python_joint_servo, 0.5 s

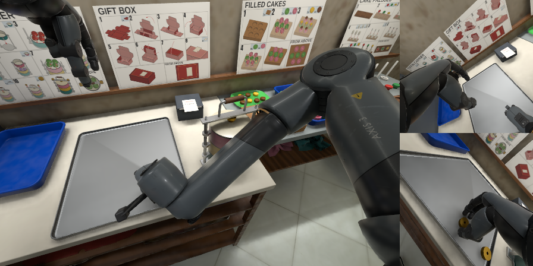R joints 99 36 -107 131 37 -62 107, 399 106 27, 0 0 -100, 88 48 0, 33, tips 17 22 123, 26 72 125, 6 72 124, -13 40 67. L joints 99 83 -52 130 93 -102 82, 468 163 378, 0 0 -100, -97 -23 0, 31, tips 17 -14 123, 26 -78 125, 6 -44 75, -13 -40 66. Torso joints 572. Base. Head -7 43. Camera 132 -10 511, 72 -9 -69, -12 -99 0
right.servo_j([1.734, 0.633, -1.874, 2.284, 0.654, -1.080, 1.873])
right.gripper.move(0.033)
right.move_thumb(0.017, 0.022, 0.123)
right.move_index(0.026, 0.072, 0.125)
right.move_middle(0.006, 0.072, 0.124)
right.move_ring(-0.013, 0.040, 0.067)
left.servo_j([1.731, 1.454, -0.902, 2.269, 1.625, -1.778, 1.428])
left.gripper.move(0.031)
left.move_thumb(0.017, -0.014, 0.123)
left.move_index(0.026, -0.078, 0.125)
left.move_middle(0.006, -0.044, 0.075)
left.move_ring(-0.013, -0.040, 0.066)
torso.move(0.572)
base.move(0.000, 0.000, 0.000)
head.move(-0.122, 0.759)

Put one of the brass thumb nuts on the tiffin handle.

right.servo_j([1.723, 0.627, -1.880, 2.277, 0.640, -1.081, 1.878])
right.gripper.move(0.021)
right.move_thumb(0.017, 0.027, 0.123)
right.move_index(0.025, 0.066, 0.125)
right.move_middle(0.006, 0.066, 0.124)
left.move_index(0.026, -0.077, 0.125)
